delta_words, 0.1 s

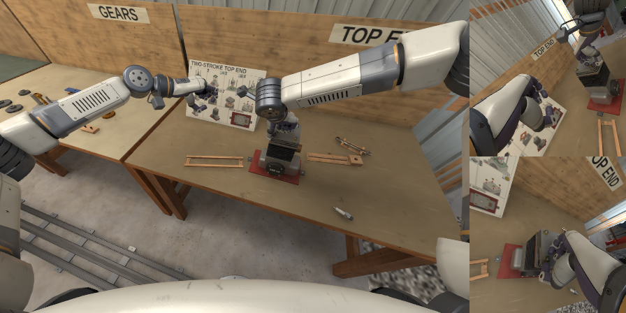R 143 415 441, 0 100 -1, 68 0 74, 11, tips 17 29 107, 17 65 108, 7 43 74, -10 40 66, -21 39 59. L -85 341 513, 45 87 22, -77 50 -39, 10, tips 18 -29 106, 18 -65 108, 6 -44 74, -10 -40 66, -21 -39 59. Base. Head 0 50. Camera 632, 0 77 64, 100 0 0

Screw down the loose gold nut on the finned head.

R right 1 down 1 away 1 ccw 29 tipleft 1 open 1t500500500i500501500m500500501r500500499l500500500 L right 1 tipaway 0 open 1t500500500m499500500r500500500l500500500 B500500500 E500500
